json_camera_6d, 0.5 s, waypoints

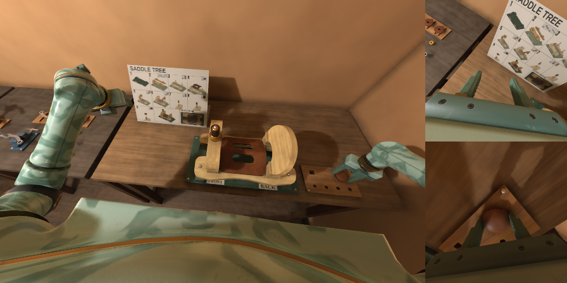R 595 156 649, 0 55 84, 81 49 -32, 55. L -353 -136 542, -16 -7 98, 96 -23 15, 62. Base. Camera 654, 0 -55 -84
{"right": {"position": [0.595, 0.156, 0.649], "rotation": [0.586, -0.677, 0.445, 0.810, 0.492, -0.319], "gripper": 0.055}, "left": {"position": [-0.353, -0.136, 0.542], "rotation": [-0.212, -0.972, -0.103, 0.963, -0.226, 0.146], "gripper": 0.062}, "base": [0.000, 0.000, 0.000]}

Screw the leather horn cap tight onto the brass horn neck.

{"right": {"position": [0.594, 0.144, 0.631], "rotation": [0.586, -0.678, 0.444, 0.810, 0.492, -0.318], "gripper": 0.045}, "left": {"position": [-0.353, -0.136, 0.542], "rotation": [-0.212, -0.972, -0.103, 0.963, -0.226, 0.146], "gripper": 0.062}, "base": [0.000, 0.000, 0.000]}
